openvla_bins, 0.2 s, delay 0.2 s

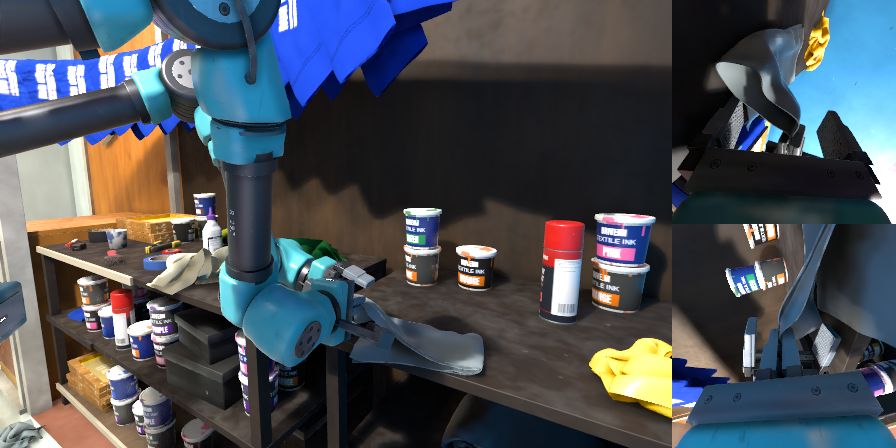R 31 139 613, 51 4 86, -7 100 0, 3. L 38 150 640, 82 40 -41, 30 -91 -29, 92. Camera 999, -2 -99 -14

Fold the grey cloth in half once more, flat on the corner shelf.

127 129 128 128 128 128 0 129 128 128 128 128 128 250
